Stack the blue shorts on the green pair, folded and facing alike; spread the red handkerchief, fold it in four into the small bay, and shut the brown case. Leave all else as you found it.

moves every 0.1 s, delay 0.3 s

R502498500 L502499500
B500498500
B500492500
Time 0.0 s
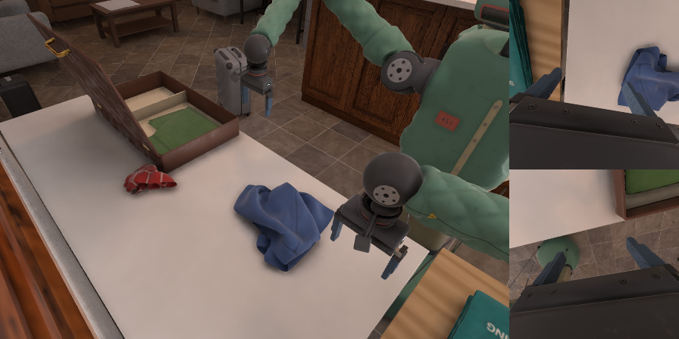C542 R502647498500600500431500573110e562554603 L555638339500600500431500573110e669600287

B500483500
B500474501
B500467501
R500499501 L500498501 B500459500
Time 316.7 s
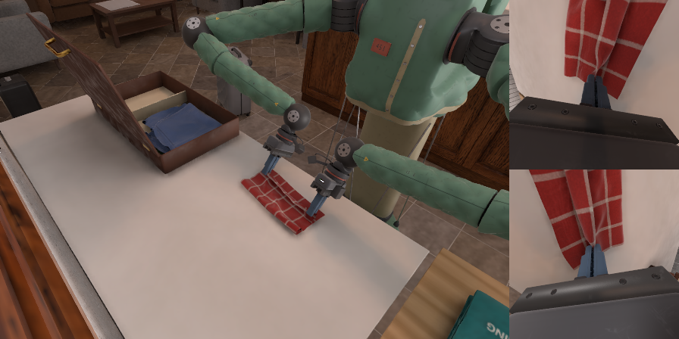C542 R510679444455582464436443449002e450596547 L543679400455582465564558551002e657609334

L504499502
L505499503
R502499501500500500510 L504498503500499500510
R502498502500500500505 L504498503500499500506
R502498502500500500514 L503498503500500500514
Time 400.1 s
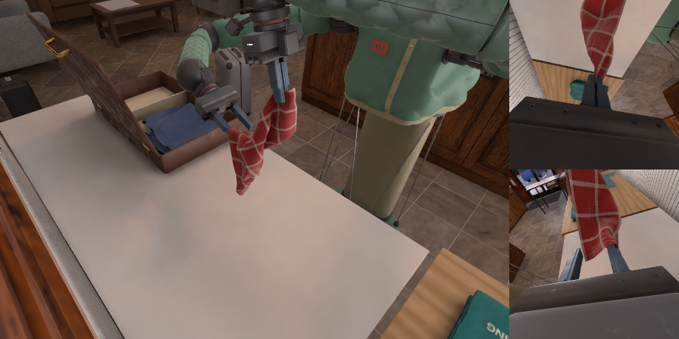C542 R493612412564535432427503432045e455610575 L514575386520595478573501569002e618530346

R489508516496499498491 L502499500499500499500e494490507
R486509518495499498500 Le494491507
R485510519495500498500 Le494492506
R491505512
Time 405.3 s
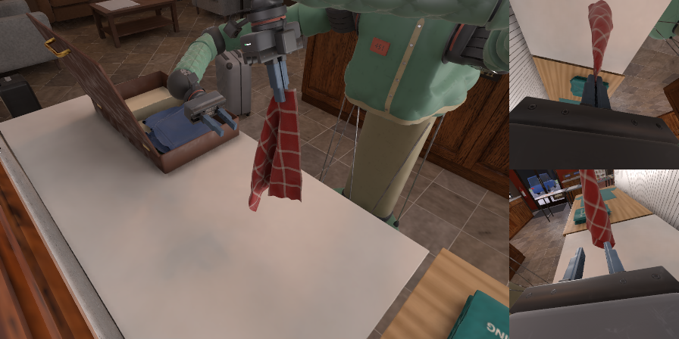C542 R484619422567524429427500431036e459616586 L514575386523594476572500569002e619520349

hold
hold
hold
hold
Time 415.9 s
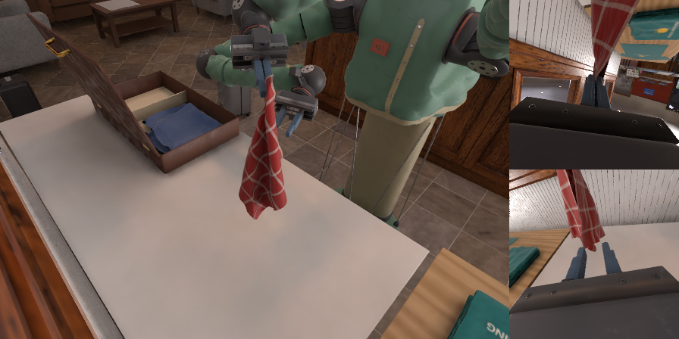C542 R518615416454525415412500547030e458627549 L506570383519541411598500521002e598484390

R504495499500504500500 L505492502495485498500e476496535
R504495500500505500500 L505492503494485498500e475501530
R504495500500504500500 L504491502494487498500e477504526
R504497500500503500500 L503494501496492499500e482506517
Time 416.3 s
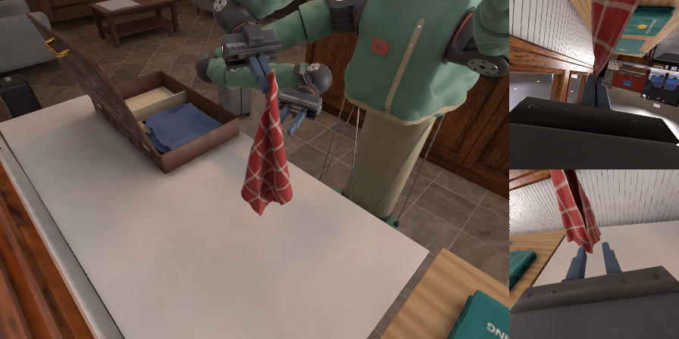C542 R519613415449526418415500553030e459628543 L508567384542535416590499545002e591481403

hold
hold
L503499500500500500500
L502499500
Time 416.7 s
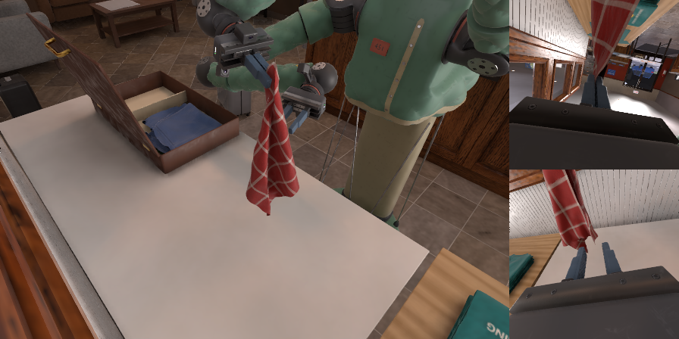C542 R519612416445526420418500557030e460629539 L508565385553530420583501555002e586480410

hold
hold
R501499500
hold
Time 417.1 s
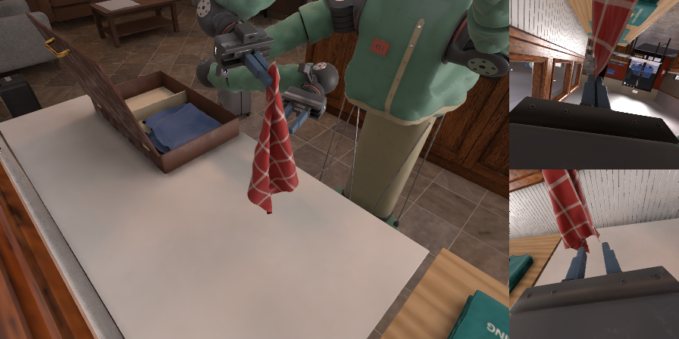C542 R519612415445526420418500557030e460629539 L508565384553529420583501555002e586480410

hold
hold
hold
hold
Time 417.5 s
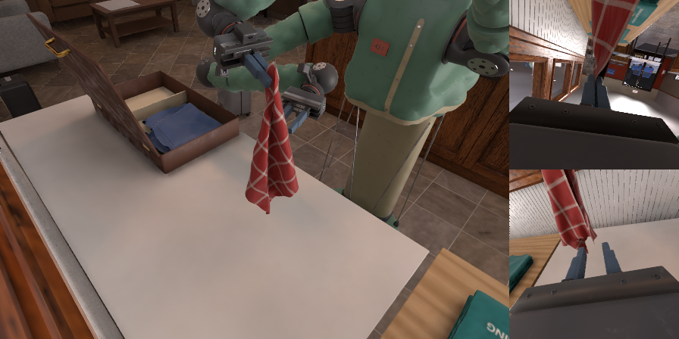C542 R519612416445526420418500557030e460629539 L508565384553529420583500555002e586480410

hold
hold
hold
hold
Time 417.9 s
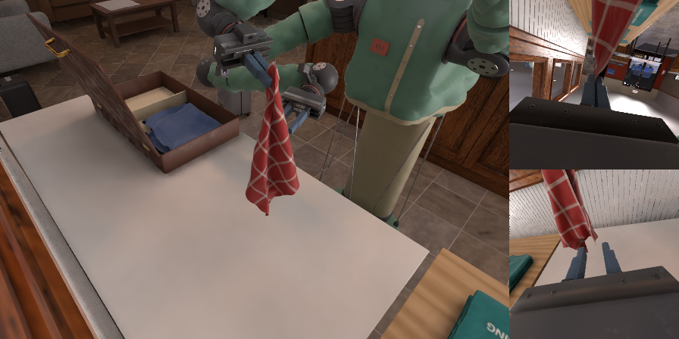C542 R519612416445526420418500557030e460629539 L508565384552529420583500555002e586480410

hold
hold
hold
hold
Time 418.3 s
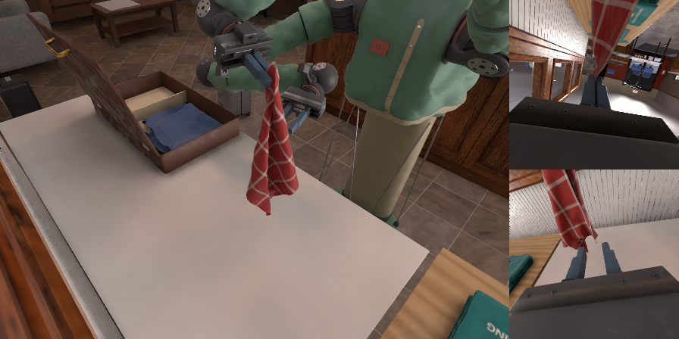C542 R519612416445526420418500557030e460629539 L508565384552529420583500555002e586480410

hold
hold
hold
hold
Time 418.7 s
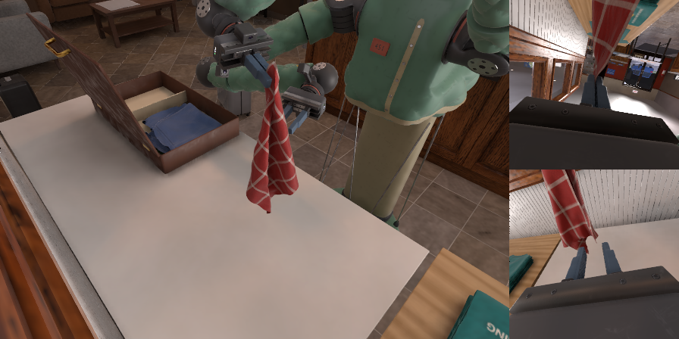C542 R519612416445526420418500557030e460629539 L508565384552529420583500555002e586480410

hold
hold
hold
hold
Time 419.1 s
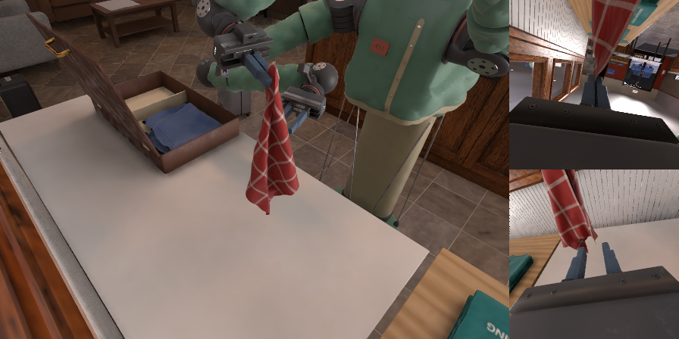C542 R519612416445526420418500557030e460629539 L508565384552529420583500555002e586480410

R497502491500500500497
R491504483
R489505480
R490505482e499497501
R491504484
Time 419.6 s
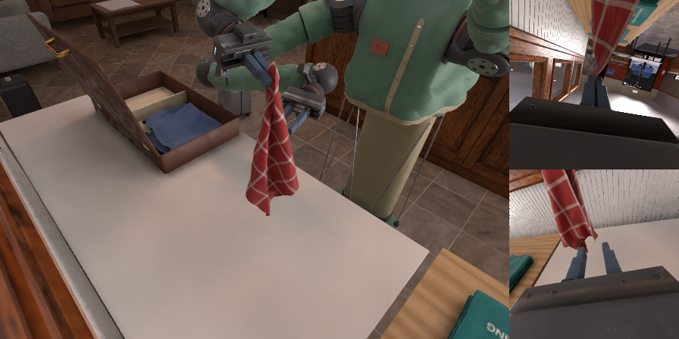C542 R518613413445526420418500557027e460630539 L508565385552529420583501555002e586480410

R491503485
R493504486
R494503487
R495502489
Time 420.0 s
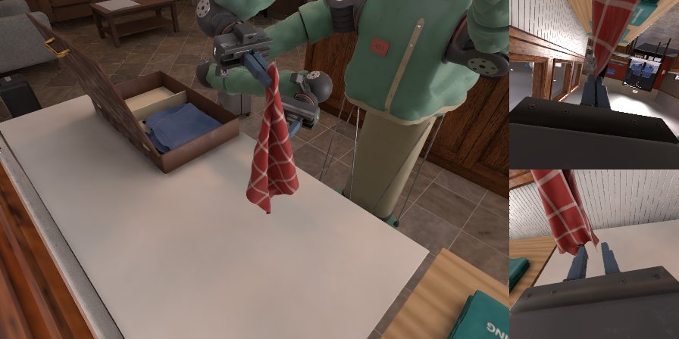C542 R513615406445526420418500557027e460629537 L508565384552529420583500555002e586480410

R495502490
R495502491e499498500
R496501493
R498500496
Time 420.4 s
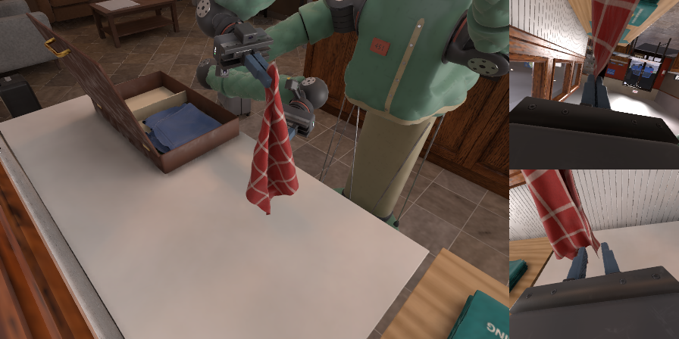C542 R510617401445526421418500557027e461630536 L508565384552529420583500555002e586480410

hold
hold
hold
hold
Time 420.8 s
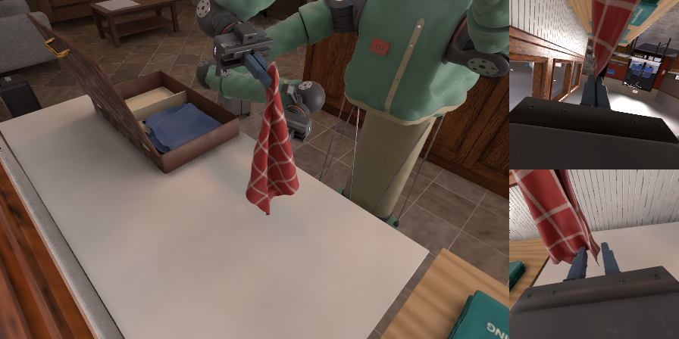C542 R508618398445526420418500557027e460629536 L508565384552529420583500555002e586480410

R501499499500500500494
R501499498500500500489
R500499498
R500499498500500501495
R500499498
R500499498500500500497
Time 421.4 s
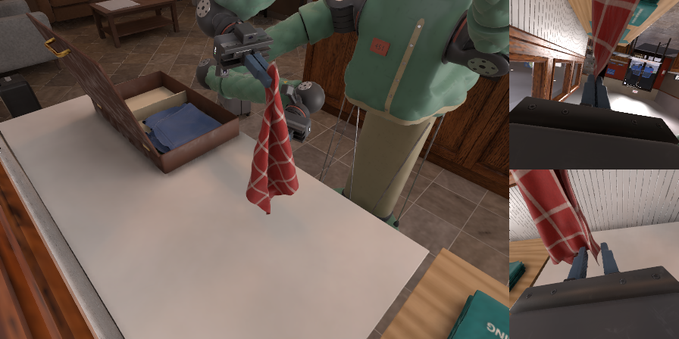C542 R508618398445526420418501557016e461629535 L508565384552529420583500555002e586480410

R500499498
R500500499500500500495
R500500498
R500499498
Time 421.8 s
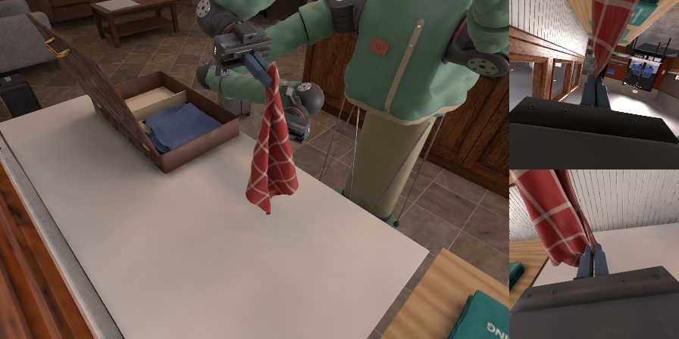C542 R507618397445526420418500557005e461629535 L508565384552529420583500555002e586480410

R500499499
hold
hold
hold
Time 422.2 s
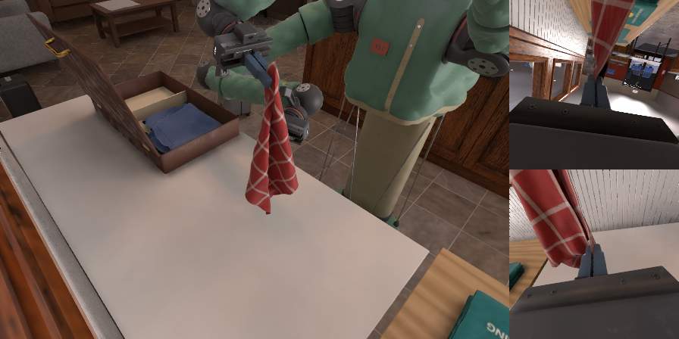C542 R506619396445526420418500557002e461630535 L508565384552529420583500555002e586480410

hold
R500499500503494498500 L503501498505499504500
R498500501506489495500 L504504496510498507500
R497499501507487494500e488476526 L505506494513498509500
R497498501507486495500 L504507494513498509500
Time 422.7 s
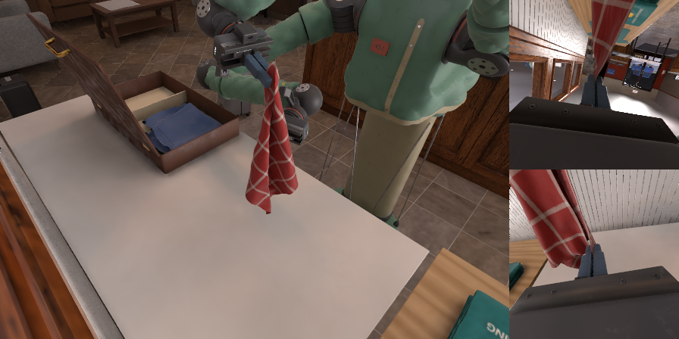C542 R506619396447527419416500555002e460629537 L508566384552532421583501555002e587480409

R497497501507486496500 L504506495512498509500e509509476
R496497503507487497500 L504506495512498509500e509510477
R496496503506487497500 L503505497512498508500
R496496502506487497500 L503506496512498508500
